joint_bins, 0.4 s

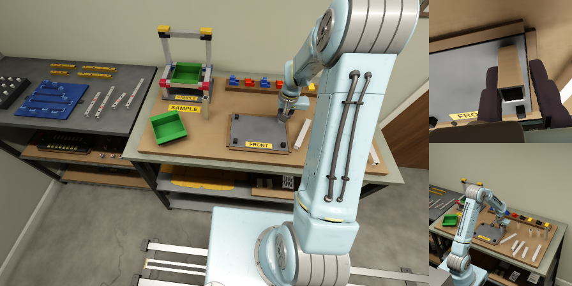R joints -3 35 -6 109 -5 42 -17, 545 -14 75, 0 0 -100, -1 -100 0, 28. Torso joints 534. Base. Camera 10 192 658, 54 6 -84, 10 -99 0

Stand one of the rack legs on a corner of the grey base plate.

126 125 127 127 126 133 128 98 128 128 128 128
